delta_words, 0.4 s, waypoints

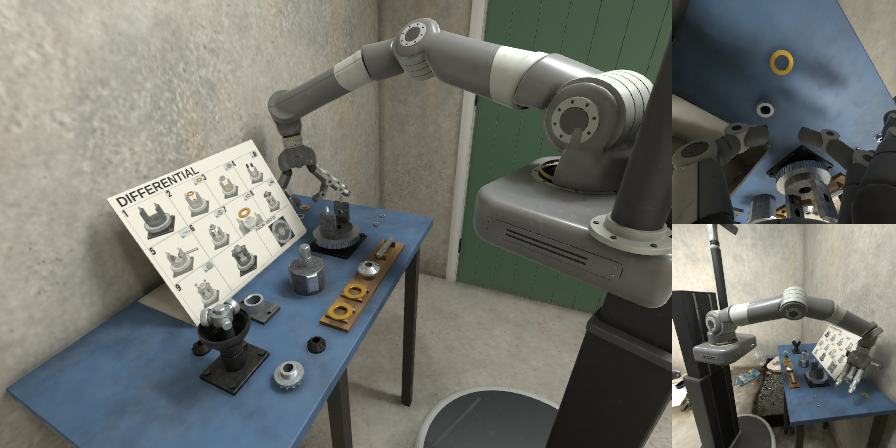R -119 463 1011, 12 98 -12, 98 -10 20, 35, tips 0 -30 158, 30 125 157, 0 28 160, -30 123 159. Base. Camera 520, -3 47 88, 100 7 0

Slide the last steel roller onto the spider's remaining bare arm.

R left 26 down 25 away 1 tipnear 2 cw 3 open 1t500500500i500500500m500501500r500502498 B500500500
